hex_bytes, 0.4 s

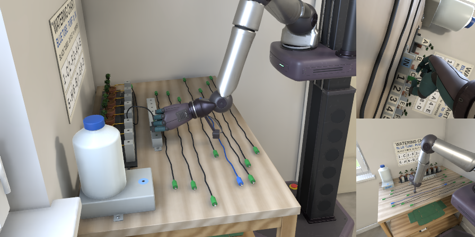R -103 578 1130, -73 38 56, -62 -4 -78, 13, tips 17 26 106, 17 66 108, 6 44 73, -10 41 64, -21 39 58. Base. Camera 1493, -2 44 90, 100 5 0

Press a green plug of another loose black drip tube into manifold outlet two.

7F28057AA800800800E088008008008047F28008008008008007FD80D7FD80480F804802802
